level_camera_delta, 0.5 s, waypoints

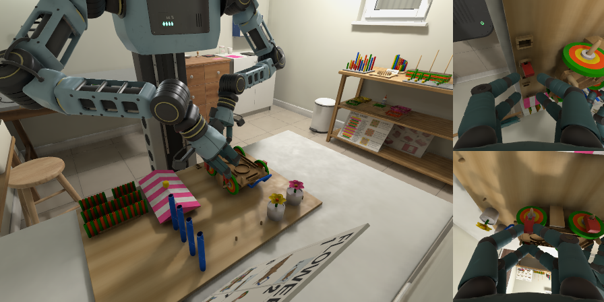R 6 326 472, 52 83 19, -57 17 80, 9, tips 19 -12 129, 19 13 131, -19 5 127, -19 -5 128. L -42 374 657, -28 81 -52, 55 -31 -77, 25, tips 18 20 131, 19 -21 131, -19 -20 131, -19 21 131. Base. Camera 429, 0 51 86, 100 0 0

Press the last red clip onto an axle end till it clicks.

R500500500500500500491t500521490i500463475m500473481r500527480 L502508498500500500495t500496501i500504501m500505500r500495500 B500500500
